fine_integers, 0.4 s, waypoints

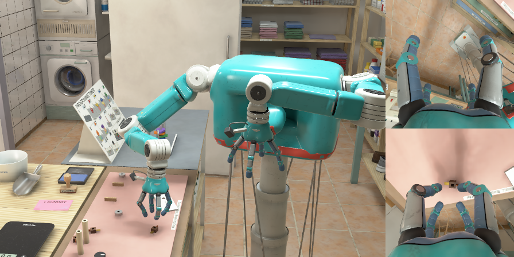R 379 -311 79, 15 -1 -99, -62 78 -10, 43, tips 0 -28 124, 28 0 123, 0 28 123, -28 0 123. L 418 24 330, 0 0 -100, 0 -100 0, 126, tips 0 73 123, 73 0 123, 0 -73 123, -73 0 123. Base. Camera 1638 296 902, -87 -33 -35, -35 94 0
37936,-31134,7879,-10034,28342,-876,4326,0,-2836,12359,2834,0,12289,0,2829,12307,-2821,0,12321,41844,2360,32959,-31415,-1,21,12610,0,7271,12312,7280,0,12308,0,-7279,12309,-7280,0,12308,0,0,0

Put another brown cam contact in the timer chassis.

39503,-31369,2695,-9791,28424,-888,4308,0,-2834,12363,2774,0,12325,0,2809,12345,-2811,0,12326,41876,2368,32942,-31416,-2,12,12610,0,7274,12311,7281,0,12308,0,-7281,12307,-7280,0,12308,-4,-15,-3
